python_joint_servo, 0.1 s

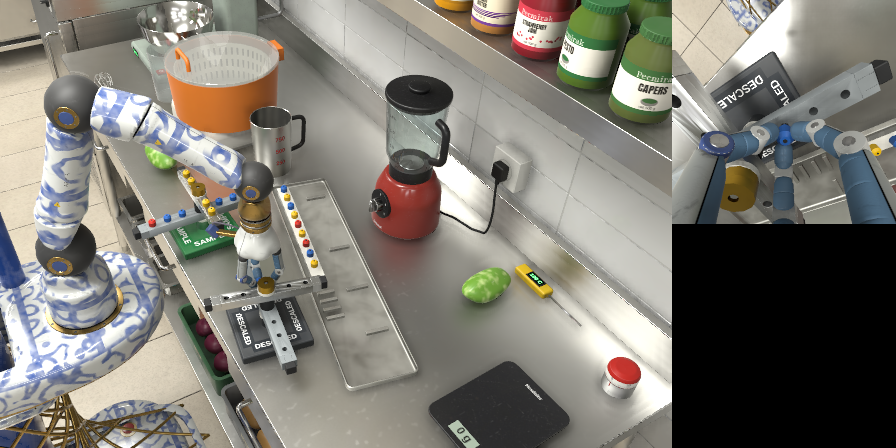R joints 26 9 -5 115 1 56 -50, 387 -190 106, -1 0 -100, 94 33 -1, 12, tips 0 -14 146, 14 8 146, -11 6 147. Torso joints 522. Base. Camera 27 -1113 1107, 38 65 -65, 87 -49 2
arm.servo_j([0.452, 0.166, -0.079, 1.999, 0.012, 0.983, -0.874])
arm.gripper.move(0.012)
arm.move_thumb(0.000, -0.014, 0.146)
arm.move_index(0.014, 0.008, 0.146)
arm.move_middle(-0.011, 0.006, 0.147)
torso.move(0.522)
base.move(0.000, 0.000, 0.000)

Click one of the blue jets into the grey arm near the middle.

arm.servo_j([0.451, 0.165, -0.079, 1.998, 0.012, 0.983, -0.873])
arm.gripper.move(0.000)
arm.move_thumb(0.000, -0.006, 0.143)
arm.move_index(0.005, 0.003, 0.142)
arm.move_middle(-0.002, 0.001, 0.141)
